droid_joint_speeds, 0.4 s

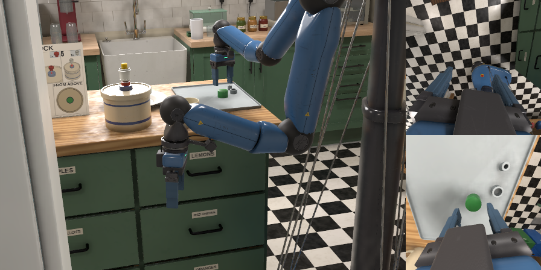R joints 48 36 70 0 -106 0, 456 -627 74, 0 0 -100, -74 -67 0, 62. L joints 22 3 111 0 -112 -17, 423 354 32, 4 2 -100, 9 -100 -1, 94. Torso joints 756. Base. Camera 109 1520 638, 19 -92 -35, -98 -19 -3

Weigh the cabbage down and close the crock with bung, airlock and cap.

[0.00, -0.01, -0.17, 0.00, 0.18, 0.00, 0.34, 0.00, 0.00, 0.00, 0.00, 0.00, 0.00, 0.00, 0.000, 0.000, 0.000, 0.000]
